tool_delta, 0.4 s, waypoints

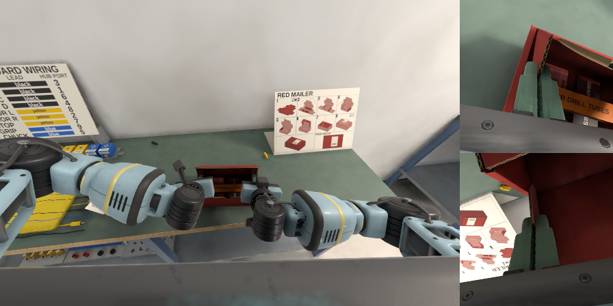R 91 465 340, 2 46 89, -99 -9 6, 2. L -107 464 337, -4 59 81, 99 -9 12, 2. Base. Head -1 45. Camera 589, 0 71 71, 100 0 0

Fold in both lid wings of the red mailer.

R519499500497484501498 L482498504497516501498 B500500500 E499500
